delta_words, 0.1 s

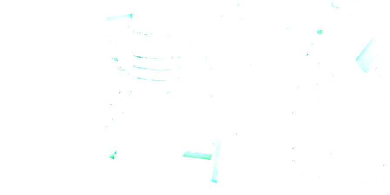R 317 224 1094, 0 100 0, 79 0 62, 128. L -59 375 740, 0 100 0, 95 0 31, 28. Base. Camera 403, 0 36 93, 100 -1 0

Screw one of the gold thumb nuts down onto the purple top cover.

L down 3 tipaway 0 close 16 B500500500
